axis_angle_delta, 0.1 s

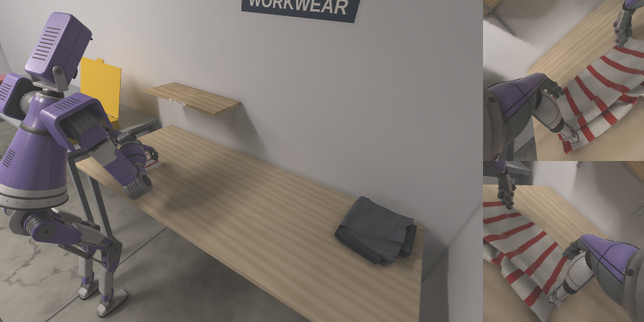R 397 -78 838, 2 0 -100, 100 8 2, 85, tips 15 -4 125, 21 96 125, 4 97 125, -12 97 121. L 412 138 837, 1 0 -100, -98 19 -1, 87, tips 15 4 125, 21 -97 126, 4 -97 125, -13 -98 122. Base. Camera -371 -1121 1639, 74 42 -53, 53 -85 7

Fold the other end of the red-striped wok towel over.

right position: 0.6 0.0 0.3; gripper: 6.5; thumb: 0.0 1.1 -0.1; index: 0.0 -1.2 0.0; middle: 0.0 -1.3 0.0; ring: 0.0 -1.3 0.0
left position: 0.5 -0.1 0.4; gripper: 6.8; thumb: 0.0 -1.0 -0.1; index: 0.0 1.0 -0.1; middle: 0.0 1.2 0.0; ring: 0.0 1.2 0.0
